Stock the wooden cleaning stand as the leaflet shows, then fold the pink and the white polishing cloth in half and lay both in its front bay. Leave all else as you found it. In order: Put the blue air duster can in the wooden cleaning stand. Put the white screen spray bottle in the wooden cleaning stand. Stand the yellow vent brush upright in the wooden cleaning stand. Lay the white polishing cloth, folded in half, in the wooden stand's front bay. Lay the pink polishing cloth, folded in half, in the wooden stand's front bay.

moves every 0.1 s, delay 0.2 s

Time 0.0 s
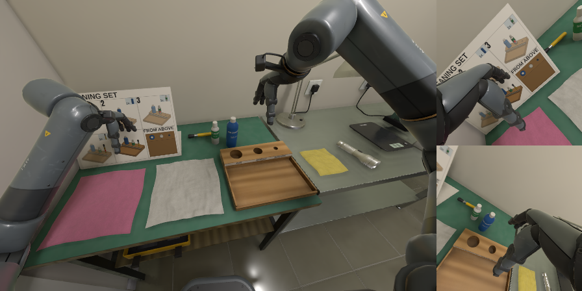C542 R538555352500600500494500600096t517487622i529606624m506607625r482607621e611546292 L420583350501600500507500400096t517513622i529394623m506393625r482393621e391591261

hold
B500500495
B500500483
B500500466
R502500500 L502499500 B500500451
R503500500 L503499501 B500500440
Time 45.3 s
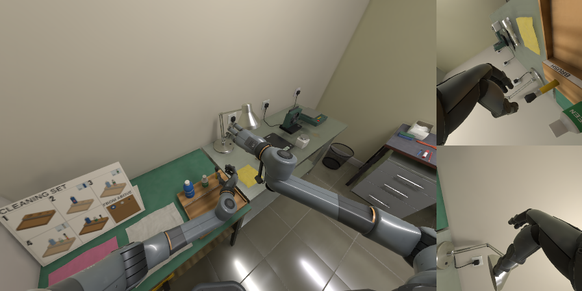C542 R527601369504557582420453537096t517487622i529606623m506607625r482607621e615590267 L510657368450520585413498450033t517478623i526428625m506428625r485428621e444618267

R501536483472520515500e492508504
R499533479474517512500e493507503
R497531477476515509500e493506504
R497528476478513507500e494505504
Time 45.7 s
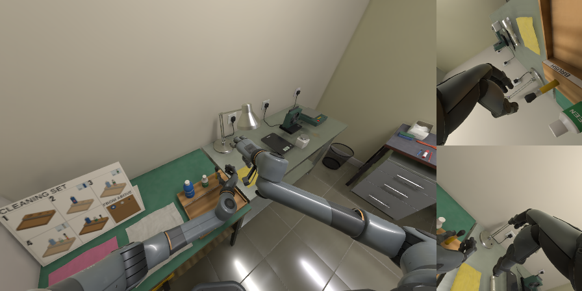C542 R528619361505588547451461578096t517487622i529606623m506607625r482607621e612594268 L509657368450520585414498450033t517478623i526428625m506428625r485428621e444618266

R497522476480511505500e495505503
R497518478483509503500e495504503
R497515481486508502500e496503503
R497511485490506501500e496502502
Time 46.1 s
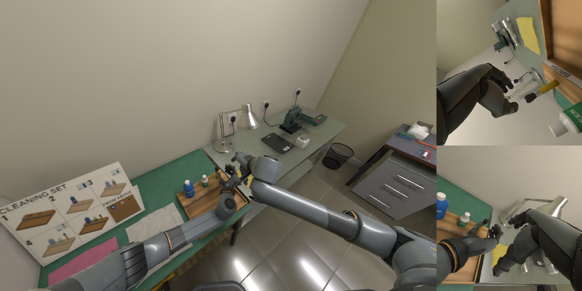C542 R527629351501598518469483593096t517487622i529606623m506607625r482607621e609597269 L510657368451520585413498450033t517478623i526428625m506428625r485428621e444618267

R498507489493504500500e497502501
R499504493495502500500e499501501
R500502497
hold
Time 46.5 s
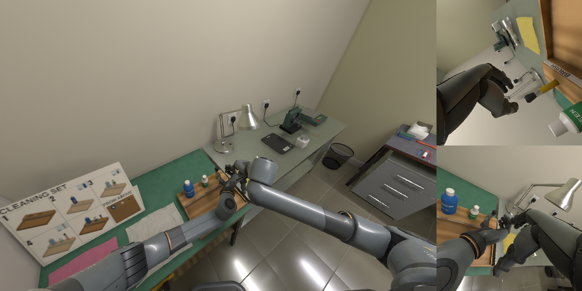C542 R526635343500600501478499598096t517487622i529606623m506607625r482607621e607598270 L510657368450520585414498450033t517478623i526428625m506428625r485428621e444618267

hold
hold
Rt500504501i500496501m500496500r500496500 L493500495499497497500t500505501i500495500m500496500r500496500
Rt500509502i499491501m500490500r501490500 L484499488499494494500t500510501i501490500m500490500r499490500
Rt500504501i500496501m500498500r501494500 L475499481498491490500t500515500i501485500m500485500r499486500
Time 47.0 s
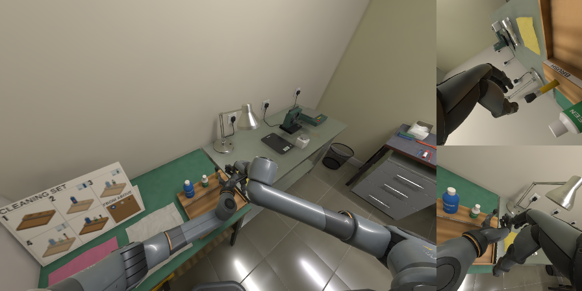C542 R526635343500600500479500598096t517487622i529606624m506607625r482607621e607598270 L509657367450520584414498449034t517478623i526428625m506428625r485428621e444618267

Rt500520503i499489502m500493500r501493500 L468498476498488487500t500517500i502483500m500483500r499484500
Rt500505500i500497500m500497500r500498500 L462498472497486486500t500515500i501486500m500486500r499486500
R498500499i500496500m500495500r500496500 L460499471497486485500
R491500497500499500500t500499500 L460499471497485484500
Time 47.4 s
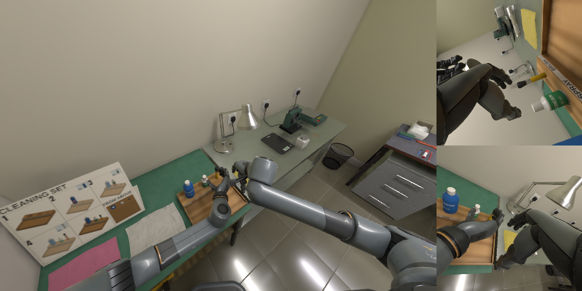C542 R526635343500600500479500598081t517500625i528596626m506600625r483598621e607598270 L497657358442532575423510437067t517495624i527411625m506411625r484412622e438621258

R482500495500498500500t500519500i499490501m500492500 L460498470497485484500
R470500491500497500500t500503500i500499500m500499500 L459498470497485485500e482500465
R461499488500496500500t500511500i500494501m500497500 L458499471497485485500e483498466
R454500486500496500500t500487499i501506499m500502500 L458499471497484484500e485496464
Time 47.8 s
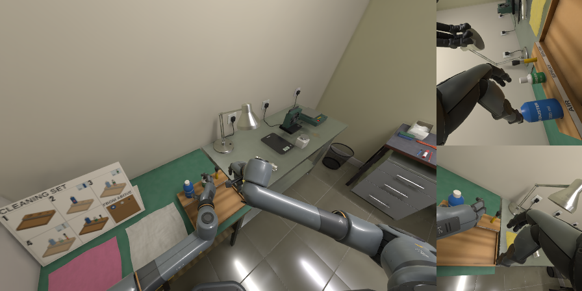C542 R520636341500600500477500597066t517509625i527590626m506593625r483595621e605599271 L479656345438551560443523421080t517502624i528406625m506406625r483406621e429624241

R451500486500496500500 L458499471496485484500
R451500486500495500500 L458499471496485485500
R451500485500495500500m500501500 L458499471497484485500
R452503485500495500500e465506515 L458500470497484484500
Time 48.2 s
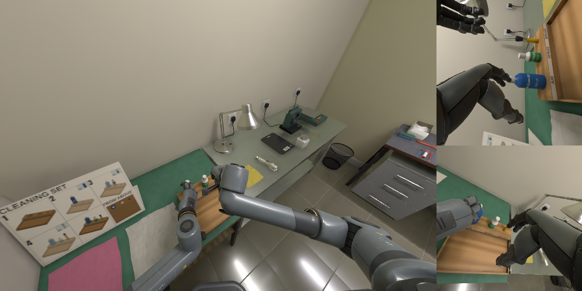C542 R503635336500600500472500596074t517503625i528593625m506594625r483595621e592605279 L463656333440567544465528411080t517502624i528406625m506405625r483406621e422622225

R452507485500495500500e465504513 L458502471496484483500
R454512486500495500500e466505508 L458506472496483482500
R455518487500494501500e468505504 L459509473496483482500
R460525488500494501500e472505501 L461514473496484484500
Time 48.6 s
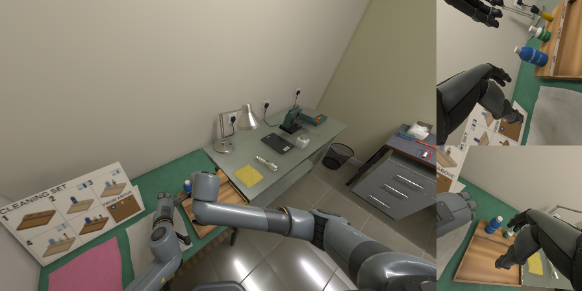C542 R479638328501600500463500593080t517499624i528595625m506595625r483595621e576608285 L442658318454585525499527404080t517502624i528406625m506405625r483406621e417616209

R464532489500495501500e475505499 L462520473496485485500
R470539491500495501500 L464526475497486485500
R476543493501495501500 L467532478497486485500
R482547495500495501500 L469536480496485485500
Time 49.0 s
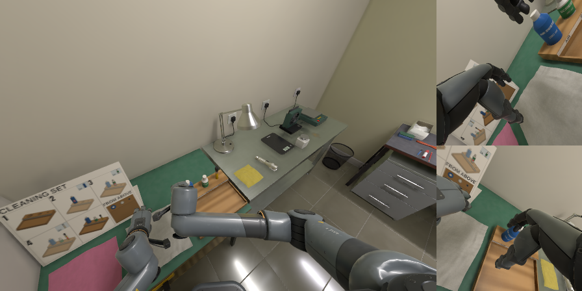C542 R461650323501600500456500590080t517499624i528595625m506595625r483595621e563610286 L426665305473596510528518406080t517502624i528406625m506405625r483406621e415609195

R485549496500495501500 L471538481496485485500e501496495
R486549496500495501500 L478536485497488488500e501499499
R487548496500496500500 L484534489498492492500e503504502
R491545497500497500500 L492528494499496496500e505506504
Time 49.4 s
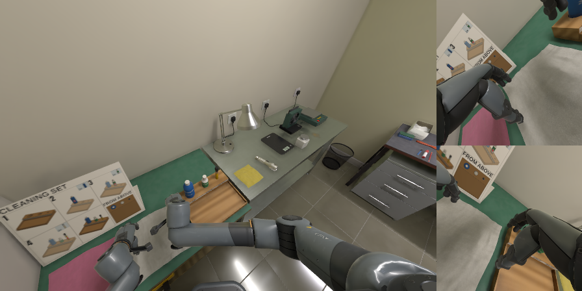C542 R453671321500600500449500586080t517499624i528595625m506595625r483595621e555613283 L413682296495600501550504414080t517502624i528406625m506405625r483406621e416606190

R494539499500498501500 L497519498e505506504
R498530500 L500509500e503504503
R501520500 L501503500
R501510500
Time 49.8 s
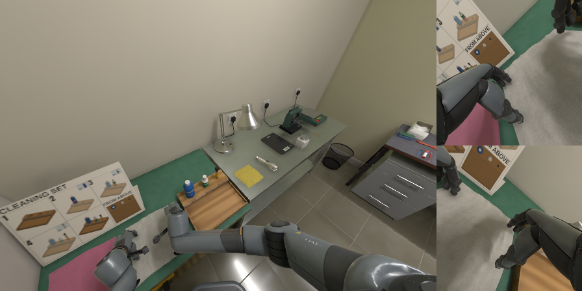C542 R449689320501600500445500584080t517499624i528595625m506595625r483595621e547614279 L410692294500600500555500417080t517502624i528406625m506405625r483406621e418607192

hold
hold
hold
R501501500
R501505499501500500500 L502506501501500501500
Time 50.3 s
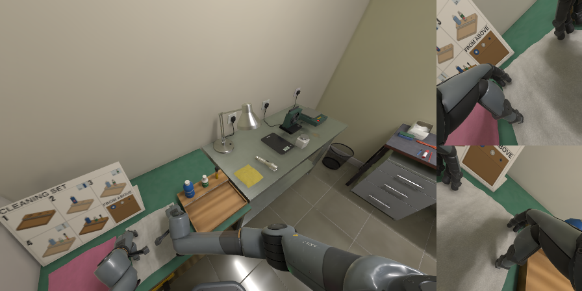C542 R449692320500600500445500584080t517499624i528595625m506595625r483595621e545615278 L410693294500600500555500416080t517502624i528406625m506405625r483406621e418608192

R501509499 L503511502501499502500
R500511499501499500500 L502509502
R500510500502499500500 L501505501500500501500
R501507500 Lt501496501i500501500m500501500r500504500
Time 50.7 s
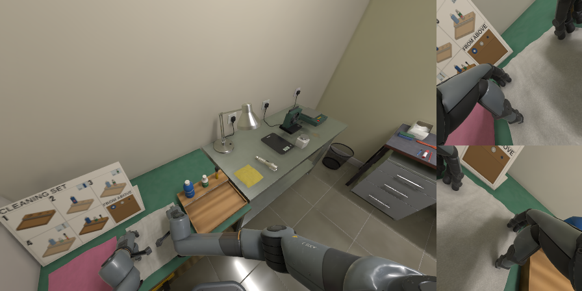C542 R449695319500600501445499584080t517499624i528595625m506595625r483595621e545615277 L411695294499600501556501417080t517502624i528406625m506405625r483406621e420609193

R501506500 Lt501490501i500505500m500502500r500505500
R501505501 L500503500t501485501i500507501m500504500
R502504501r500498500 Li500506501
Rt501505501i500498500m500498500r500495500 L500503500t501488501m500504500r500502500
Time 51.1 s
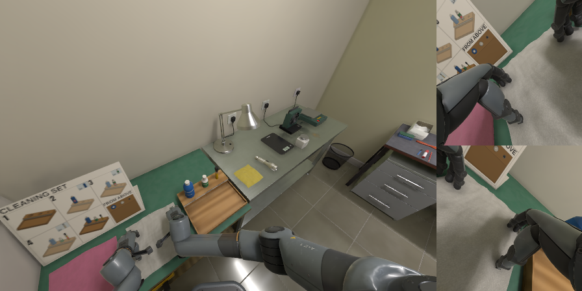C542 R448696320500600502444498583080t516498624i528595625m506595625r483595621e543615277 L411696295498600500556502417078t516502624i528408625m506406625r483409621e420610194

Rt501509501i500495501m500497500 Lt502493501i500502500
Rt501511501i500494501 Lt502496500i500501500r500502500
Rm500498500r500498500 Lt502498500i500500499m500499500
Rt501508501i500499500 Lt502499500
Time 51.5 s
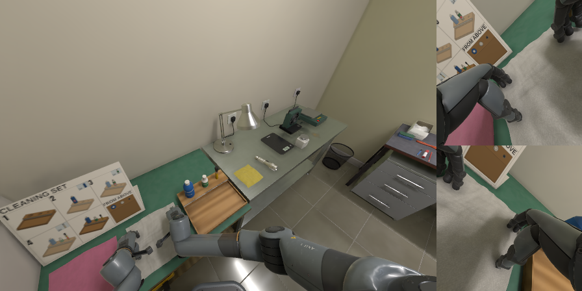C542 R449696320500600502444499583078t516499624i528593625m506593625r483591621e543615277 L411695295498600500556501417071t515498624i528410626m506410625r484411621e420610194

R501504502501500500500t501504500i500501499 Lt501499500r500502500
Rt501503500i500502499m500501500r500499500 Lm500501500
R500503502t501502500 Lt501499500
R501502502500500500500m500499500r500498500 Lr500501500
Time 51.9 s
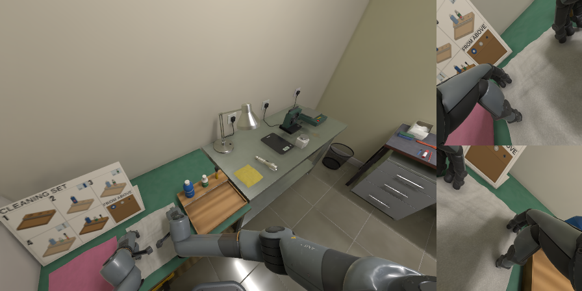C542 R449696319501600502444499583075t516500624i528590625m506592625r484589621e543615277 L411696295498600500555501417072t515498624i528410625m506410625r484413621e420610194

L499502500500500500500
Lr500501500
Rt500502500r500499500
hold
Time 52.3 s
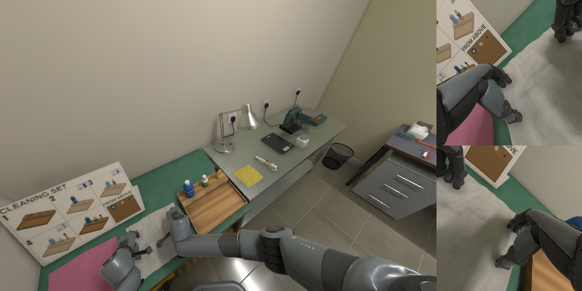C542 R449696319501600502444499583076t517499624i528592625m506592624r484588621e543615277 L411695295498600500555501417072t516499624i528410625m506410624r484414621e420610193

Lt501499500
hold
R501503501r500499500 L500503500
Lr500501500
Lt501498500
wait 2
Rt500506501i500498500m500498500 Lt501494501i500503500m500502500
Rt501510501i500496500m500497500 Lt501490501i500505500m500503500r500501500
Rt501512501i500495500 Lt501488501i500505500
Lm500503500
R500504502i500497500m500497500r500499500 Li500504500m500503500r500501500
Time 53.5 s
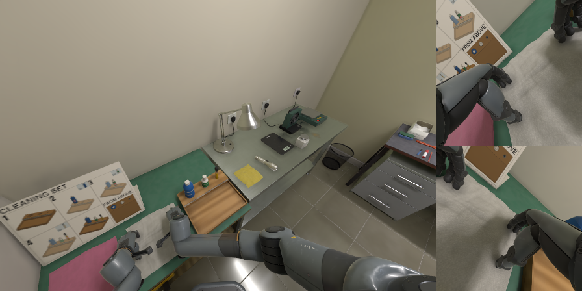C542 R449696319501600502444499583075t516499624i528590625m506592624r484586621e543615277 L411696295498600500555501417071t515499623i527411625m506411624r484416621e420610194

Rt501511500m500497500r500498500 Lt502489500
Li500504500m500502500r500502500
Rt501511500i500498500m500497500 Lt502489500m500502500
Rt501514500i500496500m500495500r500498500 Lt502487500i500505500m500504500r500503500
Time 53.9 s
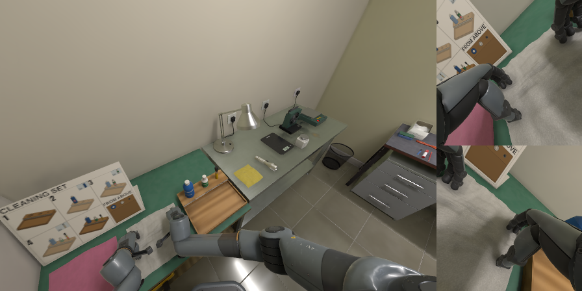C542 R449696319501600502444499583069t516503624i527587625m506590624r484585621e543615277 L411696295498600500555501417063t515494624i527415625m506414625r484417621e420610194

R501503502t501523499i499490500m500492500r500498500 Lt502478498i499511499m500507499
Rt502532496i499485499m500490499r500498500 L498503501t503469496i499516499m500509499r500503499
Rt502532496i499485499m500490499r500496500 Lt503469494i499515498m500509498r500504499
Rt503528494i499486498m500488499r501491500 Lt503473494i499514498m500511499r501509500
Rt502518495i499486497m500487499r501488500 Lt502484495i499513497m500512499r501511500
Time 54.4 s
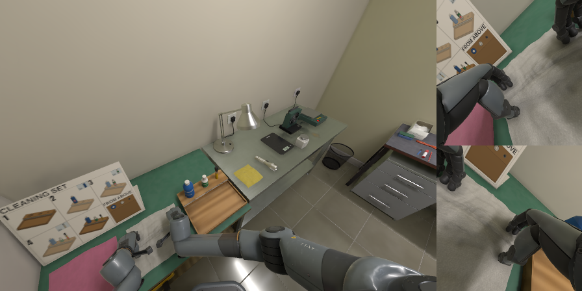C542 R449696319501600501444499583049t516515623i526578625m506582624r484583621e543615277 L411695295498600500555501417043t516482623i526425624m506421624r484420621e420610194

Rt501512496i499486497m500488499r501488500 Lt501490497i499512497m500510499r501510500
Rt500508498i499487497m500490499r501490500 Lt500493498i499511498m500509499r501509500
Rt500506498i499490498m500492499r501492500 Lt500494499i499508499m500507499r501507500
Rt501510496i499490497m500492498r501493500 Lt501490496i499510497m500507499r501506500
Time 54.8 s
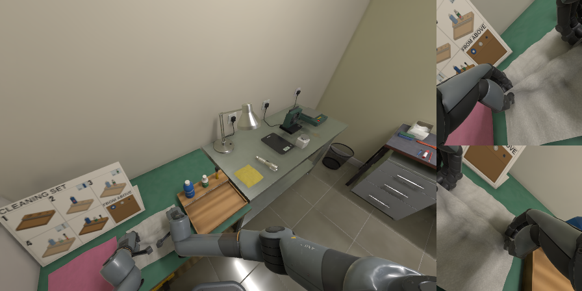C542 R449697319500600502444499583005t519544617i525564622m506568623r485571621e544615276 L411696295498600500555501417002t519455617i525439621m506434623r485431621e421610193

R500502500t501513494i499487496m500492498r501494500 L500502500t501487494i499513496m500507499r500505500
R500503500i499486496m500493498r500495500 L500503500t502486493i499514495m500507499r500505500
Rt502514493m500492498r500496500 Lt502486493i499515495
Rt502515493i499485495m500492498r500497500 Lt502484493i499516495m500506499r500504500
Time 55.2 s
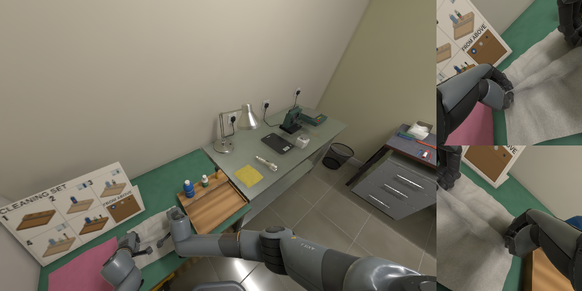C542 R449697319501600502444498583000t519546617i525560622m506562622r486562621e543615276 L411696295498600501555502417000t519454618i525441622m506442622r486439621e421610193

Rt502516493i499484494m500492498r500497500 Lm500506498r500503500
Lt502483492i499516494m500506498r500503500
Rt503517492i499484494m500492497r500498500 Lt502481491i499518493m500507497r500503500
Rt503518492i499483494m500491497r500498500
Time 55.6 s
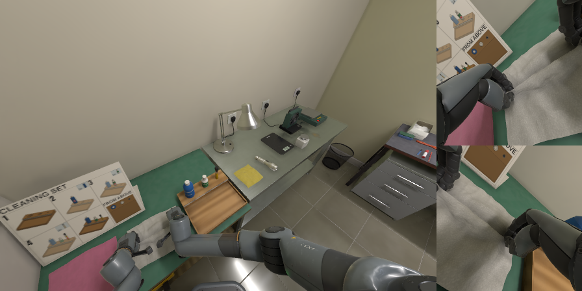C542 R449697320500600502444498583000t518546618i525559623m506559623r486558621e543615276 L411696295498600501555502417000t519454619i525442623m506444623r487443621e421610194

R500499500t504522488i498480492m500489496 L500500499t503476487i498521491m500509496r500502500
R500493500t504524486i498478491r500498500 L501493499t503475485i498522490m500509496
R499484500t504525486i498477490m500488495r500498500 L500484501i498523490r500502500
R500475499 L501475501t503474485m500509496
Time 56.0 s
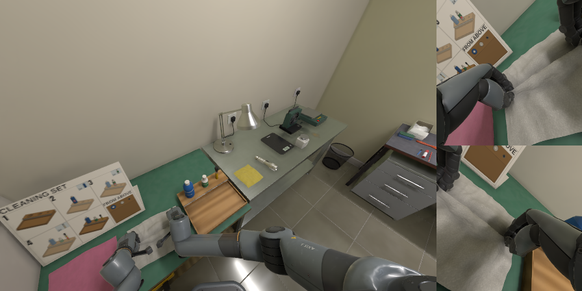C542 R449696319500600502444498583000t518547619i525559624m506558624r487555621e543615276 L411695295498600501555502417000t519453619i525442624m506445623r487446621e421610193

R500475499t505526485m500488494r500498500 L501475500
R500481499t505526485i498476489m500487494 L501481500i498524489m500510495r500501500
R499489500 L500489501t503473484r500501500
Rr500499500
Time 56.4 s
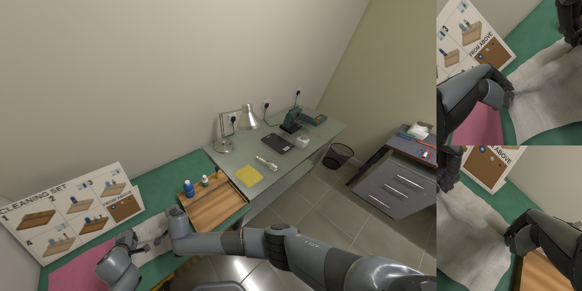C542 R449687319501600502444499583000t517547619i525559624m506558624r487553621e547615278 L411687295498600500555501417000t519453619i524442624m506446623r487448621e419607190

R500500500 Lr500501500
Rt505527485
hold
hold
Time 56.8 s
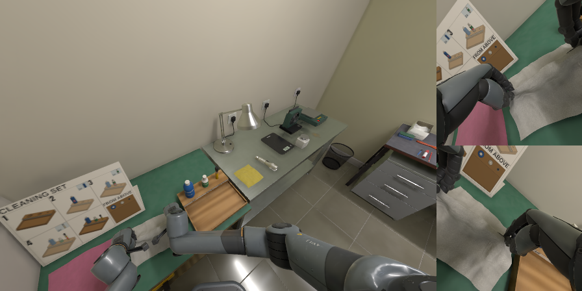C542 R449685319501600502444499583000t517547619i525558624m506557624r487552621e548615278 L411684295498600500555501417000t519453620i524442625m506446623r487449621e418606190

Rt506527484i498476489m500486494r500499500
hold
hold
Rt506528483i498475488m500486493r500499500
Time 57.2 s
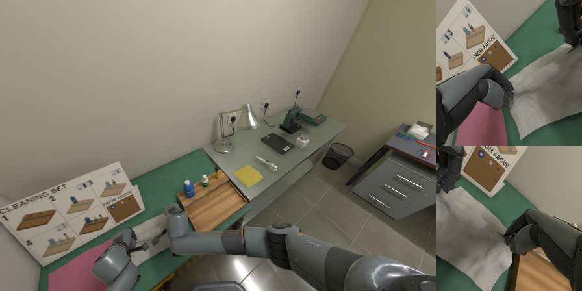C542 R449685319501600502444499583000t516548620i524558625m506557625r487552621e548615278 L411684295498600500555501417000t519453620i524442625m506446623r487449621e418606190

hold
hold
R500494500 L500494500
R500488500 L500488500e494495498
R500483500e504496506 L500483500
